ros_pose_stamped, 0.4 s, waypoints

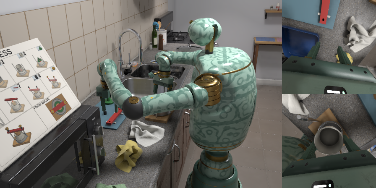R 318 -56 109, 9 15 -98, 85 -53 -1, 85. L 527 193 140, 1 1 -100, -100 5 -1, 57. Base. Camera 59 1314 726, 24 -89 -39, -97 -25 -4
right_pose: {position: {x: 0.3185, y: -0.0559, z: 0.1087}, orientation: {x: -0.872, y: -0.482, z: -0.074, w: 0.045}}
right_gripper: {position: 0.0851}
left_pose: {position: {x: 0.5268, y: 0.1930, z: 0.1400}, orientation: {x: -0.689, y: 0.725, z: 0.000, w: 0.005}}
left_gripper: {position: 0.0567}
base: {forward: 0.0000, left: 0.0000, turn_left: 0.000}

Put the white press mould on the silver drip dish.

right_pose: {position: {x: 0.3199, y: -0.0558, z: 0.1067}, orientation: {x: -0.872, y: -0.482, z: -0.074, w: 0.045}}
right_gripper: {position: 0.0792}
left_pose: {position: {x: 0.5267, y: 0.1933, z: 0.1401}, orientation: {x: -0.689, y: 0.725, z: 0.000, w: 0.005}}
base: {forward: -0.0002, left: 0.0000, turn_left: 0.000}
